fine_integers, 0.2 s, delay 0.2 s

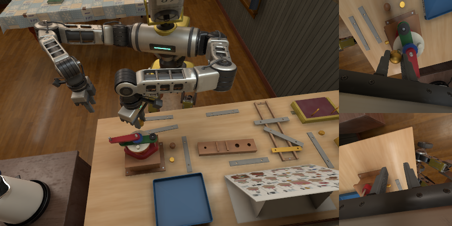R 397 -249 223, 0 0 -100, -94 -33 0, 35. L 456 -5 260, -1 1 -100, 98 -22 -1, 24. Base. Camera 776 206 827, -55 -16 -82, -22 97 -4
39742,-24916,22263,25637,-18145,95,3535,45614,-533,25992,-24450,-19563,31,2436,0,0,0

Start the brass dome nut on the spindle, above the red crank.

39740,-24894,22295,25642,-18147,86,3535,49542,-1369,26635,-22554,-21789,-87,0,-7,8,-1
